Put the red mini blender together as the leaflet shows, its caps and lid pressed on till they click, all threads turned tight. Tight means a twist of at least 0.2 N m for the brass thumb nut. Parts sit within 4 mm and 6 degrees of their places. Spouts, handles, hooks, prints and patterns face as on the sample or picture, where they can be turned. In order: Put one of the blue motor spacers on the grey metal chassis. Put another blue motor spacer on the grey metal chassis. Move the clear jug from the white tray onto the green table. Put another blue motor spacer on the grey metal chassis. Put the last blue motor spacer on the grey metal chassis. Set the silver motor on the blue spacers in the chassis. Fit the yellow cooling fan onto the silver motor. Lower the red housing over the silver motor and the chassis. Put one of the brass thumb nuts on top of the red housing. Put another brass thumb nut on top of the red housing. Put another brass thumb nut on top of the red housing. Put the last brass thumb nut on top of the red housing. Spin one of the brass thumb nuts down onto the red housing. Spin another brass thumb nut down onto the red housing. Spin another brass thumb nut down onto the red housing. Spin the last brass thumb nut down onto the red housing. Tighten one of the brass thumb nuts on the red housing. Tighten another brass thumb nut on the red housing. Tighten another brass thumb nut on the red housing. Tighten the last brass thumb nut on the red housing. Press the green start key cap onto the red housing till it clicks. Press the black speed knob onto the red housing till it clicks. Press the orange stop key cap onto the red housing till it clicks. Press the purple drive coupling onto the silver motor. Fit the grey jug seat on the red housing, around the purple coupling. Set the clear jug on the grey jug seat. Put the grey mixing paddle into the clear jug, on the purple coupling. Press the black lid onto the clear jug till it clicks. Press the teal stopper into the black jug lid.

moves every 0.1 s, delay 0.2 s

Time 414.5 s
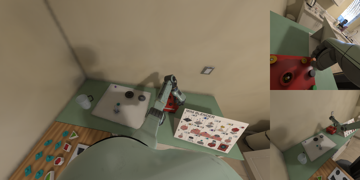C549 R599681366504600496576494435008t520541648i531569650m508568650r486552568e531634309 E471549

R499510498
R499507500
R500506501
R501506500
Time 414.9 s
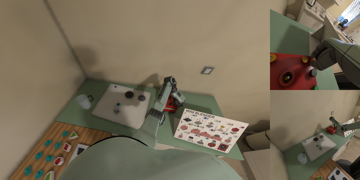C549 R599685365504600496576494435008t520541648i531569650m508568650r486552568e530635309 E471549

Rt502511497i498494498
hold
hold
hold
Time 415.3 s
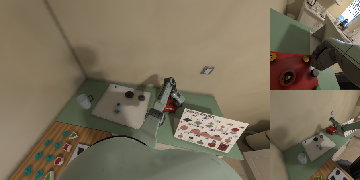C549 R599687366504600496576494435008t520541649i531569650m508568650r486552568e530635309 E471549

R499503500
R500507500
R500509500
R500509500
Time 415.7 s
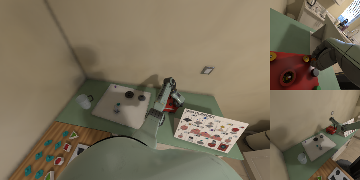C549 R599688366504600496576494435008t520541649i530569650m508568649r486552568e530635309 E471549

R500512500
R500514500t501511497m499496499
R500514500m499495498
hold
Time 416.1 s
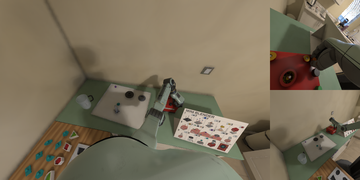C549 R600689366505600496576494435008t520542648i530569650m508568649r486552568e531635310 E471549

R500509500
R500505499
R500500500
R500496500
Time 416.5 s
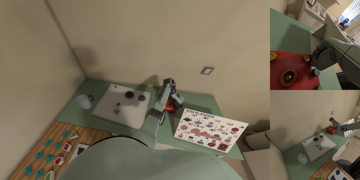C549 R599688366504600497576495435008t520542648i530569650m507568649r486552568e531635309 E471549

R500496499
hold
hold
Rt500509498i500496499m500496499
